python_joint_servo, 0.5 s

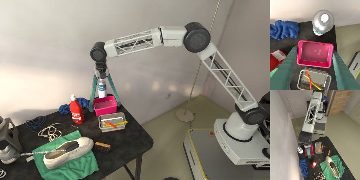R joints 4 42 65 0 73 68, 1072 -65 39, 0 0 -100, -95 -31 0, 162. Torso joints 156. Camera 917 806 838, -5 -80 -60, -100 3 3
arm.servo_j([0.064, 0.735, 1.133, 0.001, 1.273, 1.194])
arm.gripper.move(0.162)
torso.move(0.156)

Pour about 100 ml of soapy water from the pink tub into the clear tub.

arm.servo_j([0.059, 0.720, 1.046, 0.001, 1.376, 1.181])
arm.gripper.move(0.159)
